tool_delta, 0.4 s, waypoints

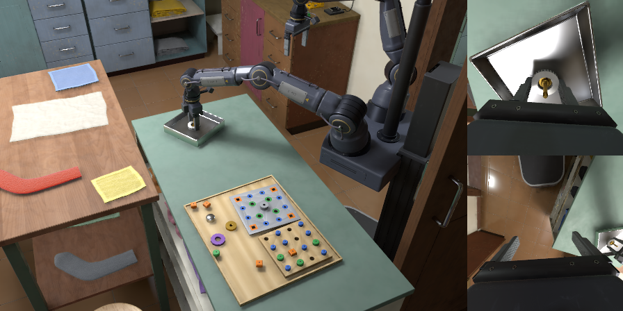R 254 848 1734, 0 100 0, -67 0 -74, 110. L -177 1129 1585, 0 100 0, 44 0 -90, 53. Base. Camera 1157, 0 64 77, 100 1 0

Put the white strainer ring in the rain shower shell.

R500500500 L500499507500500500490 B500500500
